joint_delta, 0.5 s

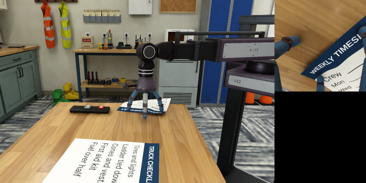R joints 27 76 73 5 -88 109, 588 -258 916, 6 6 -100, -72 -69 -8, 128, tips 0 -50 147, 73 42 146, -71 42 146. Torso joints 681. Camera 1148 289 1260, -65 -69 -31, -73 68 1

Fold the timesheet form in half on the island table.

R461492492506502482498t500500500i498499501m500499500
